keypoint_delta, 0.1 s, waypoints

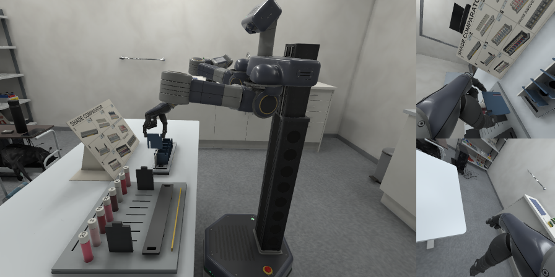R 30 284 1627, 0 100 0, -78 0 63, 96, tips 15 -12 123, 21 106 124, 4 106 125, -13 107 122, -28 104 102. L -217 350 869, 1 90 -44, 100 1 3, 39, tips 16 -10 125, 16 -83 126, 6 -45 63, -10 -42 56, -22 -41 51. Base. Camera 550, 1 38 92, 100 -4 0

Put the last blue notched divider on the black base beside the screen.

R500501499t500500500 L501503528485500502516501503t501480498i501519498m500500500r500500500l500500500 B501499500
